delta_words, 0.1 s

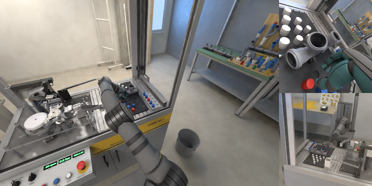R -127 571 612, 1 100 -2, 76 0 64, 25, tips 13 20 104, 18 58 105, 3 58 105. Base. Camera 619, 0 65 76, 100 0 0

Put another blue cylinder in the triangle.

R right 48 up 21 away 24 ccw 6 open 1t500500500i500499500m500500500 B500500500
